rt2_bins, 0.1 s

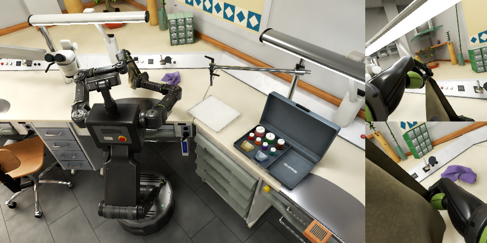R 641 13 123, 63 60 -50, 69 -72 0, 0, tips 12 61 116, 20 50 124, 5 40 117, -10 43 56, -22 42 51. L 580 42 338, 79 -3 -61, -57 -43 -70, 0, tips 19 -54 119, 31 -56 126, 5 -43 120, -10 -43 56, -22 -42 51. Base. Camera -938 -536 1235, 69 10 -71, 8 -99 -6

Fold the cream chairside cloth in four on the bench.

0 128 128 128 128 128 128 255 128 128 128 128 128 128 128 128 128 128 128 128 128 128 128 128 128 128 128 128 128 255 128 128 128 128 128 128 128 128 128 128 128 128 128 128 128 128 128 128
